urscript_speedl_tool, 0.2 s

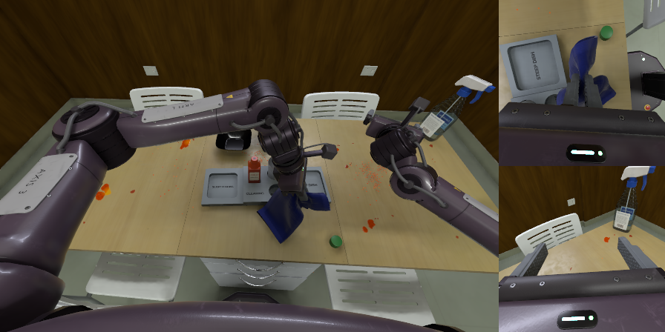R 413 390 470, 51 29 81, 85 0 -53, 110. L 142 478 278, 41 91 -10, -25 1 -97, 8. Base. Camera 612, 0 79 61, 100 0 0

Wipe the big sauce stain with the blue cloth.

speedl(in_tool([0.000, 0.000, 0.000, 0.00, 0.00, 0.00]), a=5) # right
rq_move(0) # right
speedl(in_tool([-0.013, 0.032, -0.233, 0.20, 0.00, -0.49]), a=5) # left
rq_move(244) # left
set_base([0.000, 0.000, 0.00])
